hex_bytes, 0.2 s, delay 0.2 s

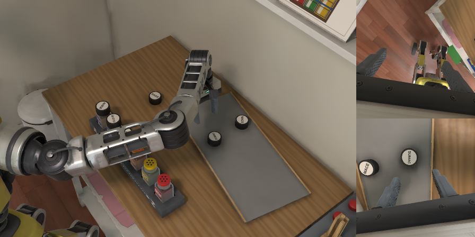R 88 1039 961, 12 98 -18, -81 -1 -59, 64. L -662 804 1087, 0 100 0, 95 0 -31, 110. Base. Camera 1973, 0 74 67, 100 0 0

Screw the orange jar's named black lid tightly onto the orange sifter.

9366848CF9468613536B5800800800800800800000800800800
